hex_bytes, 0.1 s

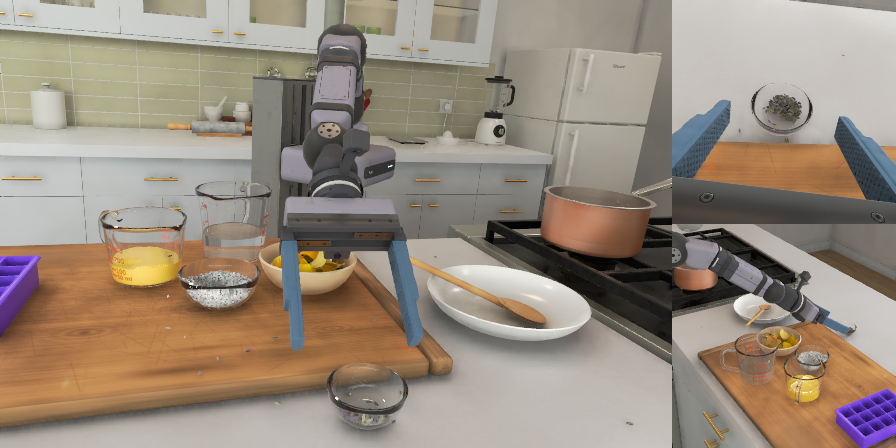R 36 241 455, 15 55 -82, -98 0 -17, 108. Camera 303, 2 27 96, 100 -6 0

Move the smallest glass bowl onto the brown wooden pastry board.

7FD7F28687FA80E80F288
